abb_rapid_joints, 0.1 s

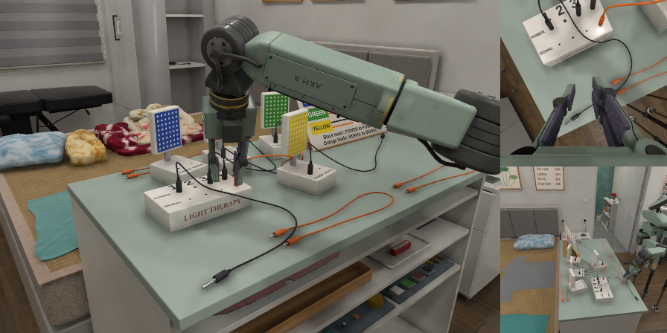R joints -89 103 80 56 68 95 54, 618 519 999, 29 -15 -95, -44 -90 1, 29. Torso joints 621. Base. Camera 51 897 1272, 74 -57 -36, -61 -80 1
MoveAbsJ [-88.8,103.5,79.6,55.9,68.2,95.3,53.8], vmax, fine, tool0;
g_MoveTo 28.7;
Set_torso [620.7];
Set_base [0.0,0.0,0.0];

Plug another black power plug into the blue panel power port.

MoveAbsJ [-86.6,104.2,81.5,50.5,70.3,99.9,65.6], vmax, fine, tool0;
